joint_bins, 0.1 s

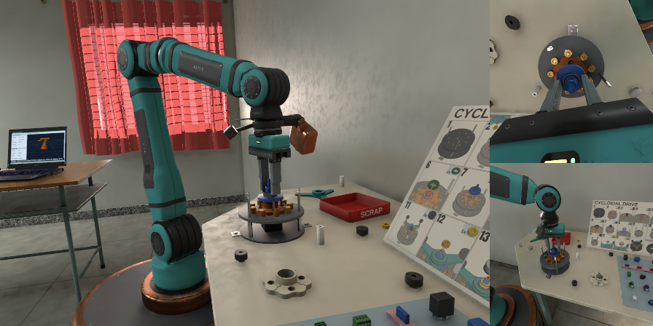R joints 33 -16 125 0 71 -70, 410 -230 104, 0 0 -100, -59 81 0, 38. Camera 491 -923 282, -19 97 -17, 98 18 -6

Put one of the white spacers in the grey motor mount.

128 129 122 128 134 128 89
